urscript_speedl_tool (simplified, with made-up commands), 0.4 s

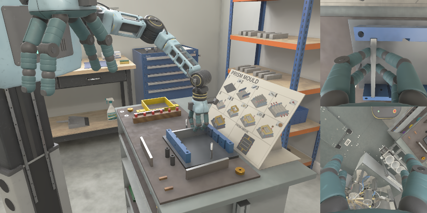R -131 83 361, 0 100 0, 46 0 89, 112, tips 19 -66 131, 19 66 131, -19 66 131, -19 -66 131. L 149 482 956, -3 100 0, 32 1 -95, 3, tips 19 9 130, 19 -10 131, -19 -10 131, -19 9 131. Base. Camera 539, -1 37 93, 100 3 0

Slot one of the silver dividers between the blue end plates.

right: speedl(in_tool([0.000, 0.000, 0.000, 0.00, 0.00, 0.00]), a=5)
right: rq_move(0)
right: set_thumb([0.000, 0.000, 0.000])
right: set_index([0.000, 0.000, 0.000])
right: set_middle([0.000, 0.000, 0.000])
right: set_ring([0.000, 0.000, 0.000])
left: speedl(in_tool([0.000, 0.001, -0.022, 0.00, 0.00, 0.00]), a=5)
left: rq_move(236)
left: set_thumb([-0.001, 0.064, 0.031])
left: set_index([0.000, -0.094, 0.061])
left: set_middle([0.000, -0.096, 0.065])
left: set_ring([0.000, 0.095, 0.062])
set_base([0.000, 0.000, 0.000])
